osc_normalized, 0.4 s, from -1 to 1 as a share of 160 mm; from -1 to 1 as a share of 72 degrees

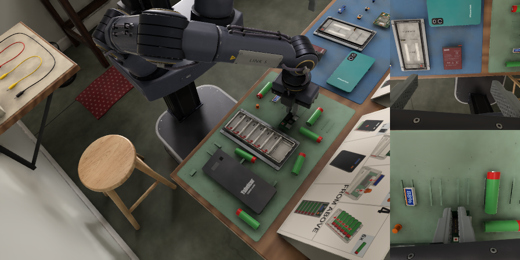R 511 52 31, 1 4 -100, 98 20 2, 9. L 411 280 235, 0 0 -100, 0 -100 0, 110. Base. Camera 780 -364 742, -51 20 -84, 63 75 -20

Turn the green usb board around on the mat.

[0.001, 0.000, -0.072, 0.002, -0.002, 0.003, 0.64, 0.000, 0.000, 0.000, 0.000, 0.000, 0.000, -1.00, 0.000, 0.000, 0.000]
